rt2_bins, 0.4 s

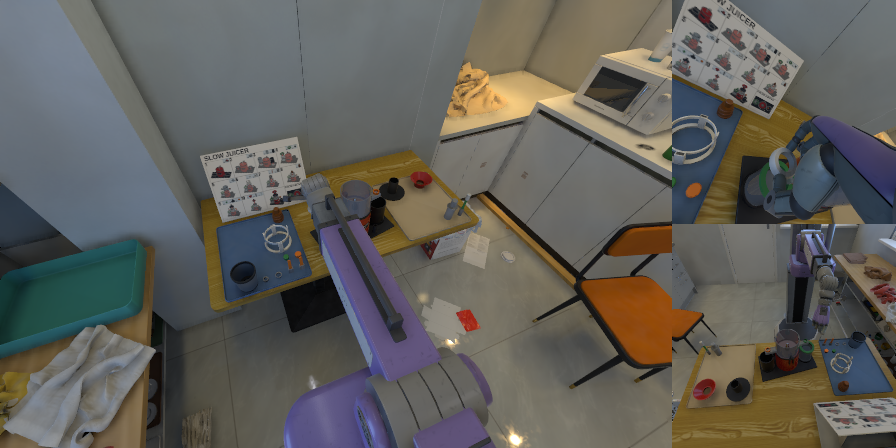R 698 -20 964, 0 1 -100, 95 -31 0, 14, tips 17 23 104, 17 73 105, 7 33 73, -8 28 67, -17 31 59. Base. Head -20 49. Camera 29 144 1672, 62 -23 -75, -35 -94 0

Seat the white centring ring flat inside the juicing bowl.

0 145 54 143 129 129 100 254 128 128 128 128 128 128 128 128 128 128 128 128 128 128 128 128 128 128 128 128
